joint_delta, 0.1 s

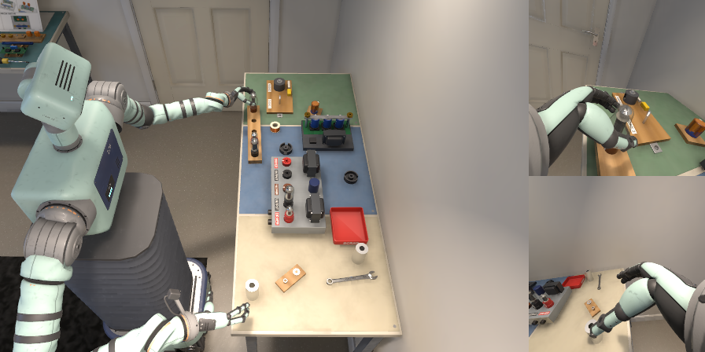R joints -12 61 12 127 83 -47 74, 409 -308 268, 28 77 -57, 94 -34 0, 81, tips 13 -10 103, 18 89 104, 3 90 105. L joints -1 34 18 81 -3 -38 132, 448 639 94, 87 7 -50, 8 -100 0, 56, tips 13 -5 104, 17 -74 106, 4 -74 105. Torso joints 327. Base. Camera 498 -658 1262, 0 60 -80, 100 0 0

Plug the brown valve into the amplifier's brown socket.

Rt500500500 L500500500501500499500498t500497500i500502500m500502500 B500500500
